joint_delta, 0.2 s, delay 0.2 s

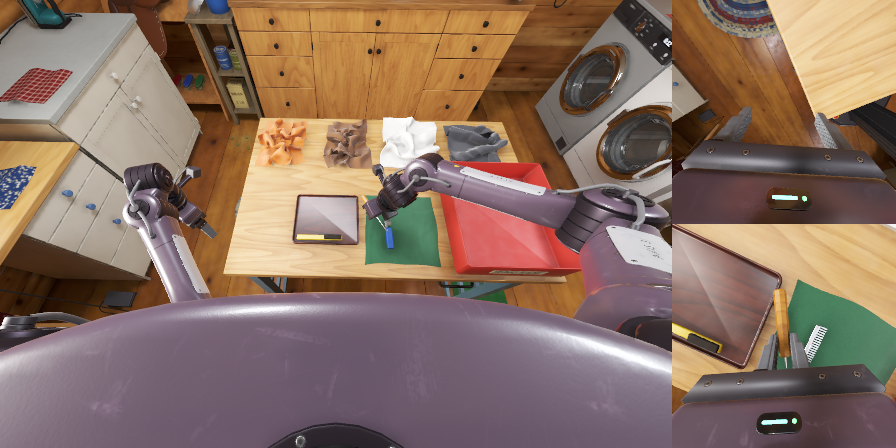R joints 57 40 -86 92 -52 -29 100, 503 -123 63, 27 15 -95, 47 -88 0, 17. L joints 6 -2 32 101 -18 -106 -46, 429 394 114, -1 0 -100, -54 -84 1, 92. Torso joints 845. Base. Head 0 63. Camera 119 0 736, 45 0 -89, 0 -100 0

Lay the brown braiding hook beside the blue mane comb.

R466548522533504455601497 L500500500499500500500500 B500500500 E500500
